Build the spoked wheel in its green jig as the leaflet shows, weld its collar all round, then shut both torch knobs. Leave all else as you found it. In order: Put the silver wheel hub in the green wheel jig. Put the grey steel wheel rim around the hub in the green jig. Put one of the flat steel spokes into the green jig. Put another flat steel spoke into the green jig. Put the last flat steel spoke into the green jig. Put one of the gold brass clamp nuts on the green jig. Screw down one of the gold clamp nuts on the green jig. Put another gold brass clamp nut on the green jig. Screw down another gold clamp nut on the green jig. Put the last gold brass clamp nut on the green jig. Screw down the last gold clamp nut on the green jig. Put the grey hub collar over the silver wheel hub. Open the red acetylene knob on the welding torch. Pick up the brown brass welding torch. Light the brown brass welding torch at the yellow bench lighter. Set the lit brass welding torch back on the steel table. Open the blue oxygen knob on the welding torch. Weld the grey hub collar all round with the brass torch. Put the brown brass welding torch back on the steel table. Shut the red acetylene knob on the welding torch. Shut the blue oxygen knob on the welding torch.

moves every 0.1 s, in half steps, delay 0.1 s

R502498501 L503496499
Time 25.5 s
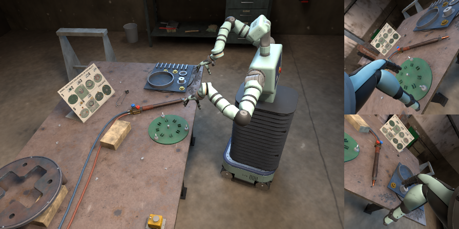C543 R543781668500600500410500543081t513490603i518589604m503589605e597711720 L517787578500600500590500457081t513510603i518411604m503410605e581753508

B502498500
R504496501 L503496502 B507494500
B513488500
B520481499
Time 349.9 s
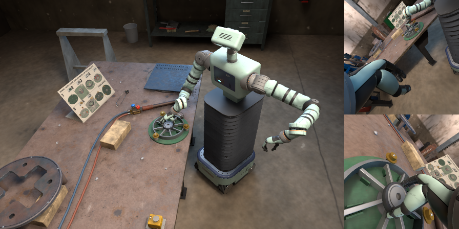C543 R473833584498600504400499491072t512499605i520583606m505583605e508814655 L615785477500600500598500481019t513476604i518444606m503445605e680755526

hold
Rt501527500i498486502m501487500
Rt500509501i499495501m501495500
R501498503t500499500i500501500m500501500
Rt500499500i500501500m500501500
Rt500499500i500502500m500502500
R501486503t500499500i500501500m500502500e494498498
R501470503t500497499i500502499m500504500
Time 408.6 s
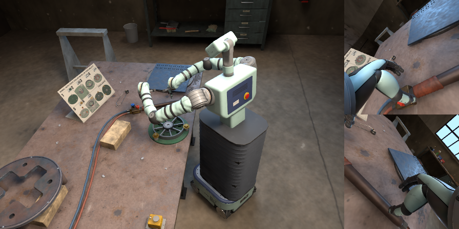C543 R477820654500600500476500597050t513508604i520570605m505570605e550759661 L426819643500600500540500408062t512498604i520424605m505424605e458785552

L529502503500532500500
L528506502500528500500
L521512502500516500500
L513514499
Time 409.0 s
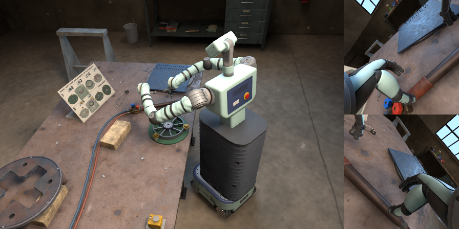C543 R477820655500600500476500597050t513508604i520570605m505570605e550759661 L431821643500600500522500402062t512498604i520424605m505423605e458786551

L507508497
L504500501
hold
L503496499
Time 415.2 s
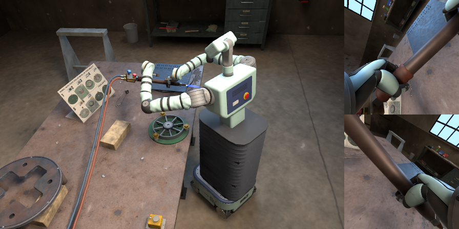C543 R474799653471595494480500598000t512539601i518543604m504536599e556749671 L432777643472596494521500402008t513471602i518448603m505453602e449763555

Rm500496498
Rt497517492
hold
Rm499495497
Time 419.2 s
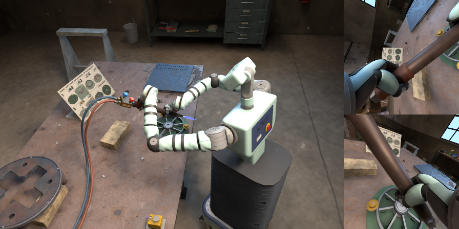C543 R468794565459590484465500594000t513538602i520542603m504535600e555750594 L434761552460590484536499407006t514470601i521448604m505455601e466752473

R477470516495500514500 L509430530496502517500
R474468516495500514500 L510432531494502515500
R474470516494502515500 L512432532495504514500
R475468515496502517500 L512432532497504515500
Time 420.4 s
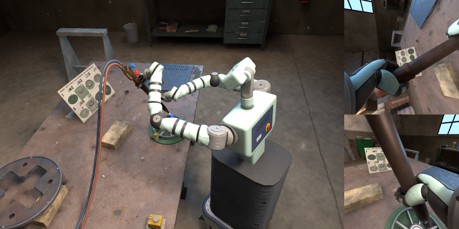C543 R453780575438576479468500595000t513538602i519541604m505535601e555748595 L434734569438576479532500405005t515469601i521447604m505456600e471736493

Rm499494496
Lt501480491i496516494
hold
Lm500500501
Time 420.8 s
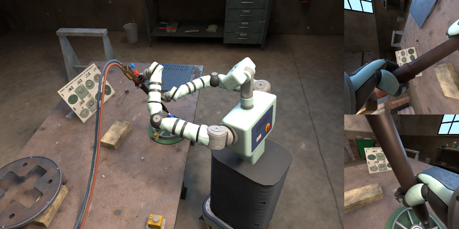C543 R452780575438575479468500595000t513538602i519541604m504535600e555748594 L434734569438576479532500405005t515469601i520447604m505455600e471736493

hold
L511484502500500500500
hold
L510484500m500502498
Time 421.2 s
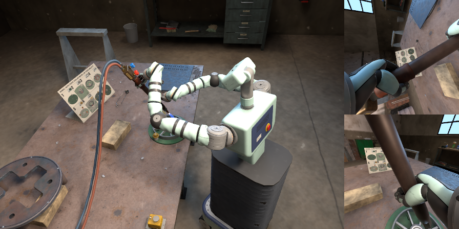C543 R452780575438576479468500595000t513538602i519541604m504535600e555748594 L434734569438576479532500405005t514469601i519448604m505455602e471736493

hold
R507496497
Lt501480491m499500500
hold
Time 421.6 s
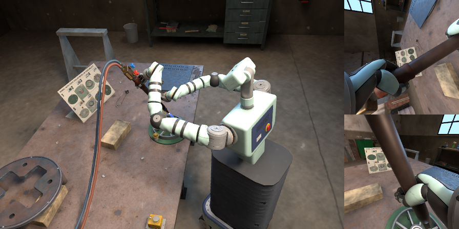C543 R452780575438576479468500595000t513538602i519541604m504535600e555748594 L434734569438576479532500405005t514469601i519448604m504455601e471736493

hold
R507498497 L510486500
R501512491e492502487 L506500495
R496528485 L501516491
R492538483 L496528485
R491544482 L492534483
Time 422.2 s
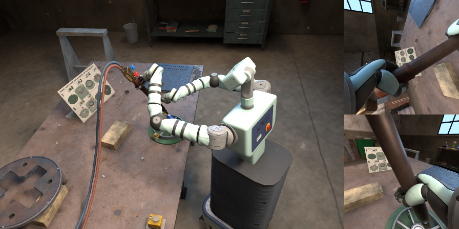C543 R451784574438576479468500595000t513538602i519541604m504535600e554751591 L432739567438576479532500405005t514469601i519448604m504455601e469740489

R490546479 L492534483
R492546480 L495534482
R498544484 L502534487
R506540492 L507532493
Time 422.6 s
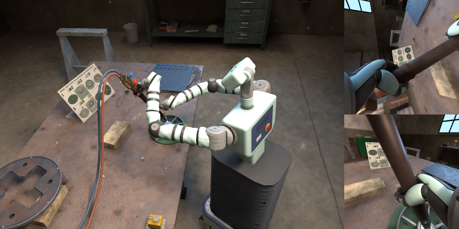C543 R447797570438576479468501595000t513538602i519541604m504535600e551757586 L429752563438576479532500405005t514469601i519447604m504455601e468747484

R511534498e498516489 L513524499
R514526500e501510496 L516518501t500481492m501501500
R516520501 L518510502
R516514501 L518504502
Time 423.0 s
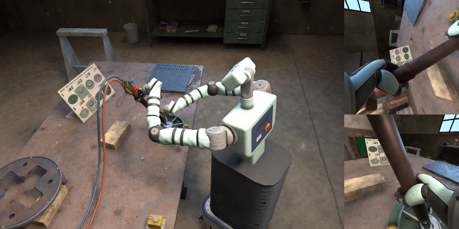C543 R449804570438576479468500595000t513538602i519541604m504535600e552760586 L430758563438575479532500405005t514469601i519447604m505455601e467751482

L513496502
R507498500 Lm500500501
hold
hold
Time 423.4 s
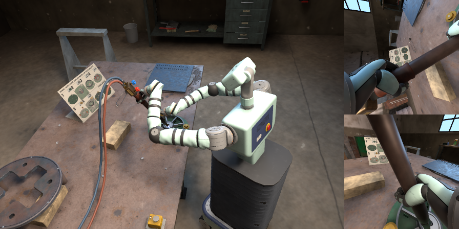C543 R450806570438576479468500595000t513538602i519541604m504535600e552761586 L431760564438575479532500405005t514469601i519447604m505455602e468752482

hold
Lm500501499
hold
hold
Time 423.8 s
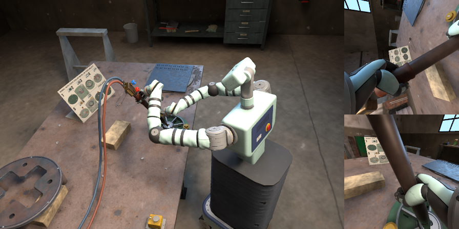C543 R450806570438576479468500595000t513538602i519541604m504535600e552761586 L431760564438575479532500405005t514469601i519447604m505455602e468752482

hold
hold
hold
hold
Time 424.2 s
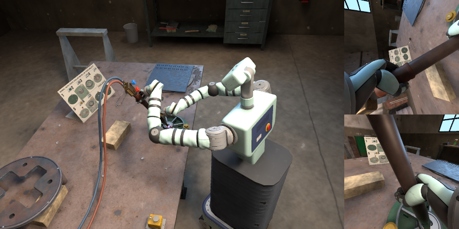C543 R450806570438576479468500595000t513538602i519541604m504535600e552761586 L431760564438575479532500405005t514469601i519447604m505455602e468752482

hold
hold
hold
hold
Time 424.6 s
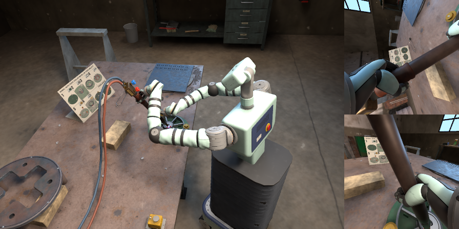C543 R450806570438576479468500595000t513538602i519541604m504535600e552761586 L431760564438575479532500405005t514469601i519447604m505455602e468752482

hold
hold
hold
Lt499481492
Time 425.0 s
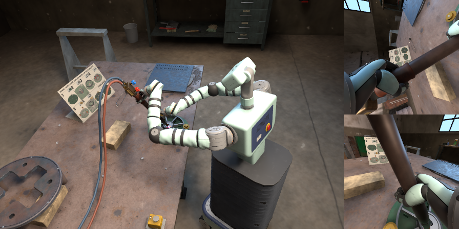C543 R450806570438576479468500595000t513538602i519541604m504535600e552761586 L431760564438575479532500405005t514469601i519447604m505455602e468752482

hold
L510486500
R507496500
L509488501
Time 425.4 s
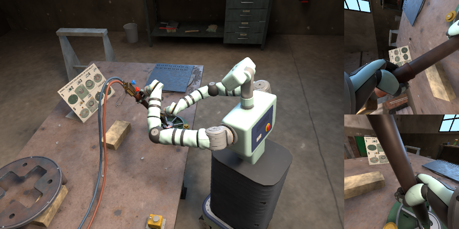C543 R450806570438576479468500595000t513538602i519541604m504535600e552761586 L431760563438575479532500405005t514469601i519447604m505455602e468752482

R507496500 L511488502
R508494498
R508494498 L510486500
L510486500
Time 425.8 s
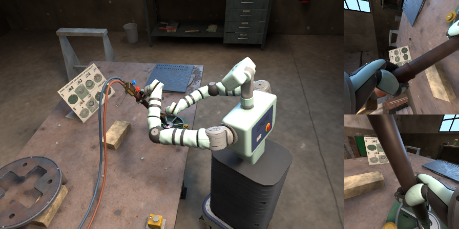C543 R450805570438576479468500595000t513538602i519541604m504535600e553761587 L432760564438575479532500405005t513469601i519447604m505455602e468752482

R507496500
L509488501
R507496500 L509488501
hold
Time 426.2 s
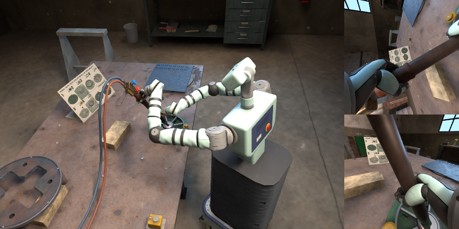C543 R451806570438576479468500595000t513538602i519541604m504535600e553761587 L432760564438575479532500405005t513469601i519447604m505455602e468752483

R507494500 L512486501
hold
R507496500
R507496500 L509488501
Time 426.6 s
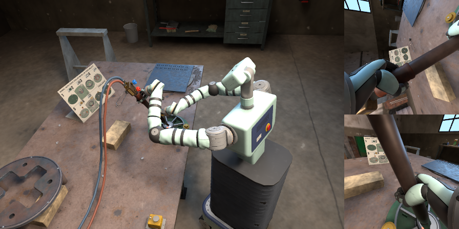C543 R451805570438576479468500595000t513538602i519541604m504535600e553761587 L432760564438575479532500405005t513469601i519447604m505455602e468752483

L509488501
R507496500
L510486500
R507494500 L512486501
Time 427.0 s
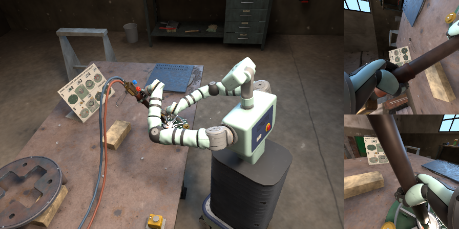C543 R451806571438576479468500595000t513538602i519541604m504535600e553761588 L433760564438575479532500405005t514469601i519447604m505455602e468752483

hold
R507496500
R507496500 L509488501
hold
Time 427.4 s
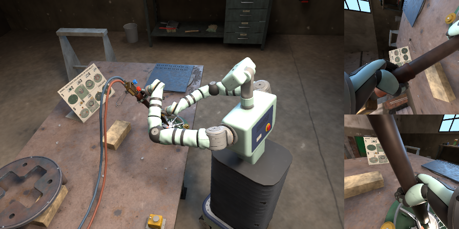C543 R452806571438576479468500595000t513538602i519541604m504535600e554761588 L433760564438575479532500405005t514469601i519447604m505455602e468752483

R507496500 L509486501
hold
R507494500 L509486501
L511486502
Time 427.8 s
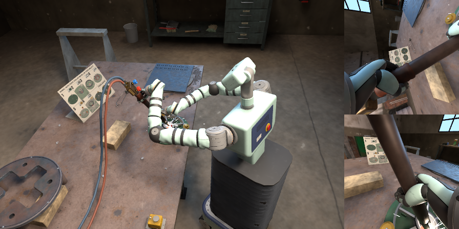C543 R452806571438576479468500595000t513538602i519541604m504535600e554761589 L433760565438575479532500405005t514469601i519447604m505455602e468752483

R507496500
L510488500
L510488500
R507496500
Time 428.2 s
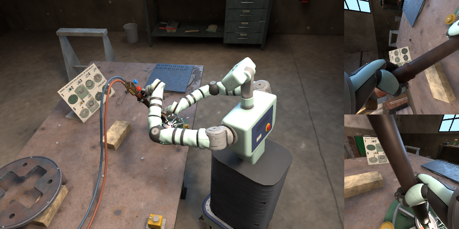C543 R452806571438576479468500595000t513538602i519541604m504535600e554761589 L434760565438575479532500405005t514469601i519447604m505455602e468752484

L509486501
hold
R507494500 L511486502
Lt499482492i498517493
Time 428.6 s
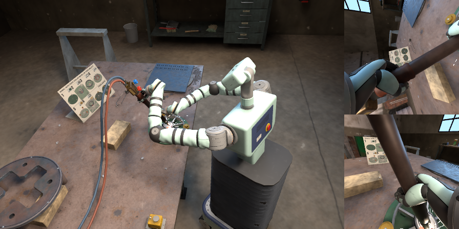C543 R453805572438576479468500595000t513538602i519541604m504535600e554761589 L434760565438575479532500405005t513469601i519447604m505455602e468752484

L509488501
R506496502 L509488501
hold
Ri495484491
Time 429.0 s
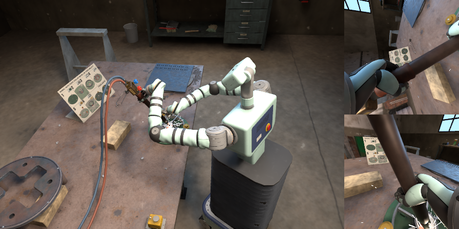C543 R453806572438576479468500595000t513538602i519541604m504535600e555761590 L434760566438575479532500405005t514469601i520448603m505455602e468752484

R507494500 L509486501
L511486502
Rt496518491i495486492
hold
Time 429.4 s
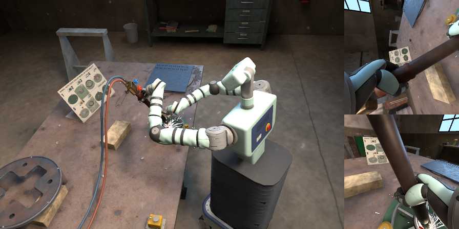C543 R453805572438576479468500595000t513538602i520540604m504535600e555761590 L434760566438575479532500405004t513469601i520448603m505455602e468752485

hold
hold
hold
R507494497 L508488498
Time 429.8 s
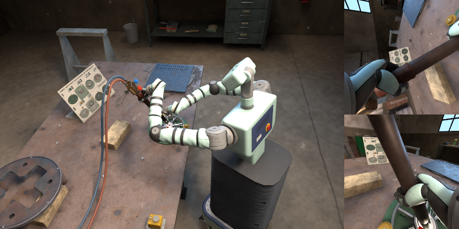C543 R453805572438576479468500595000t513538602i520540604m504535600e555761590 L434760566438575479532500405005t513469601i520448603m505455602e468752485

hold
hold
hold
hold
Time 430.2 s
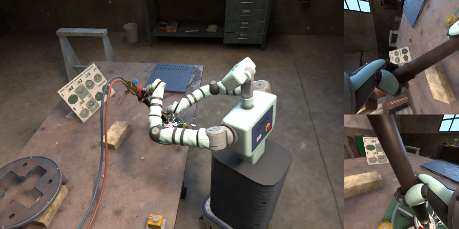C543 R453805572438576479468500595000t513538602i520540604m504535600e555761590 L434760566438575479532500405004t513469601i520448603m505455602e468752484

R507494500 L509486501
R510492500 L512484501
L512486501
R507494500 L511486502
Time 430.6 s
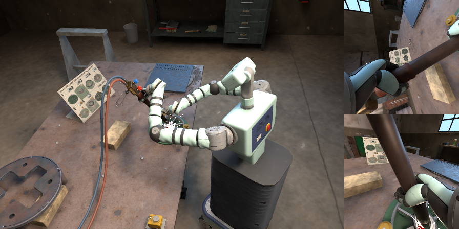C543 R454805572438576479468500595000t513538602i520540604m504535600e555761591 L435759566438575479532500405004t513469601i520448603m505455602e468752485

hold
L509488501
R507496500
L509488501
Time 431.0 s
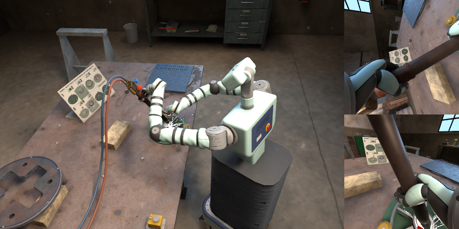C543 R454805572438576479468501595000t513538602i520540604m504535600e556761591 L435760566438576479532500405004t513469601i520448603m505455602e468752485

hold
R504494501 L509486501
R506494502 L509486501
L511488502
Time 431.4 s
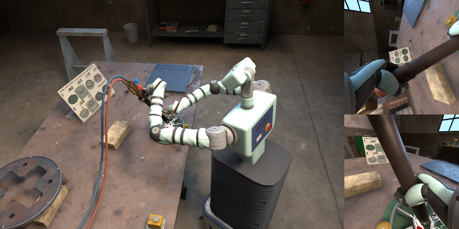C543 R454805573438576479468501595000t513538602i520540604m504535600e556761591 L435759567438575479532500405004t513469601i520448603m505455602e468752485

hold
R504496501
L509488501
R507494500
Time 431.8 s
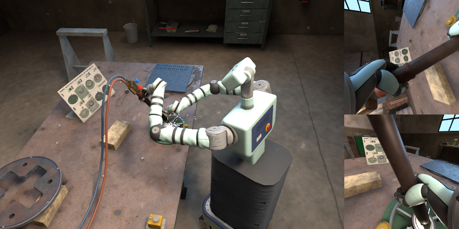C543 R454805573438576479468500595000t513538602i520540604m504535600e556761592 L436759567438576479532500405004t513469601i520448603m505455602e469752486

R507494500 L509488501
hold
R506496502 L509488501
L511486502
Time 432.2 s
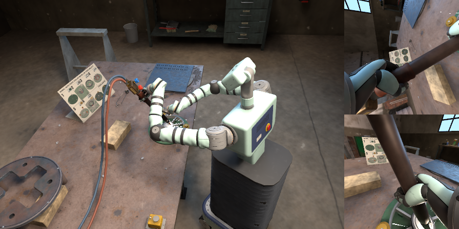C543 R454805573438576479468500595000t513538602i520540604m504535600e556761592 L436760567438576479532500405004t513469601i520448603m505455602e469752486

hold
R507494500 L509488501
R506494502 L509488501
hold
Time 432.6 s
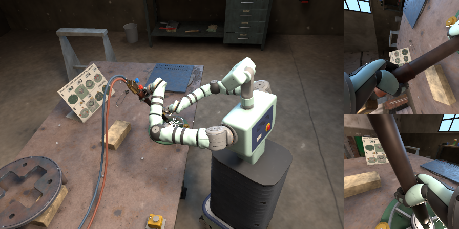C543 R455805574438576479468500595000t513538602i520540604m504535600e556761592 L436760568438575479532500405004t513469601i520448603m505455602e469752486

L508488503
hold
R506496502 L509488501
hold
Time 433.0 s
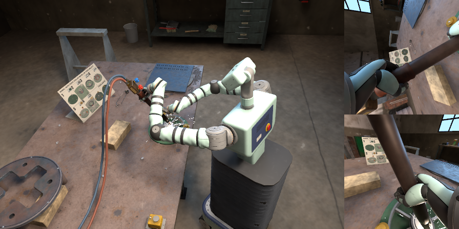C543 R455805574438576479468500595000t513538602i520540604m504535600e556761593 L436760568438576479532500405004t513469601i520448603m505455602e469752487

L511486502
R507494500
R506494502
L509488501
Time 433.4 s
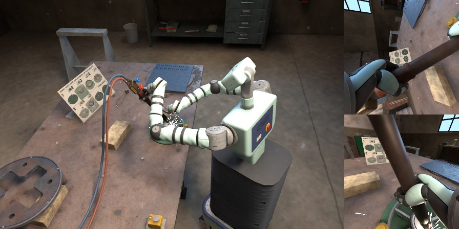C543 R455805574438576479468500595000t513538602i520540604m504535600e557761593 L436759568438576479532500405004t513469601i520448603m505455602e469752487

hold
L508488503
R504494501
R506494502
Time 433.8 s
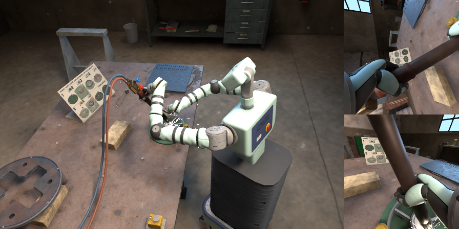C543 R455805575438576479468500595000t513538602i520540604m504535600e557761593 L436760569438576479532500405004t513469601i520448603m505455602e469751487

hold
L509488501
R504496501 Lt501482493i497517494m500501499
L508488503
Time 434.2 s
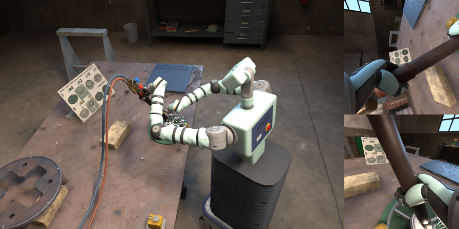C543 R455805575438576479468500595000t513538602i520540604m504535600e557761593 L436760569438576479532500405004t513469601i520448603m505455602e469751488

R506494502
L509486501
L509486501
R504496501 Lt501481492i499516494
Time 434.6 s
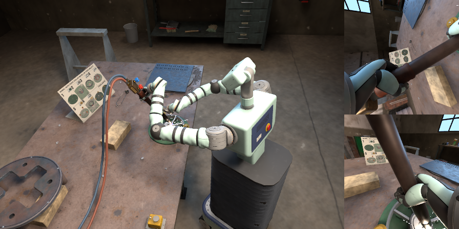C543 R455805576438576479468501595000t513538602i520540604m504535600e557761593 L436760569438576479532500405005t513469602i518448603m505455601e469751488

L509488501
L508488503
R506494499
R506494502
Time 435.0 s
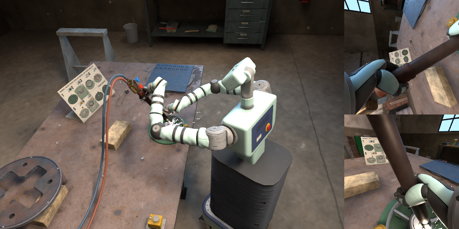C543 R455805576438576479468500595000t513538602i520540604m504535600e557761593 L436760570438576479532500405005t513469602i520448603m505455601e469751488

L511486502
R504494501
L508488503
R504494501
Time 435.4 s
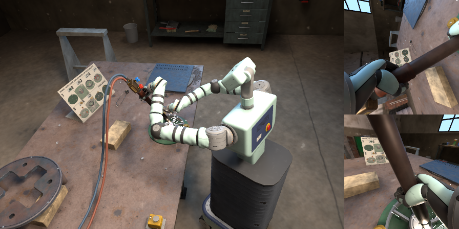C543 R455805576438576479468500595000t513538602i520540604m504535600e557761594 L436759570438575479532500405005t514469602i520448603m505455601e470751489

L509488501
L509488501i497517493m500499500
R504494501
L509488501
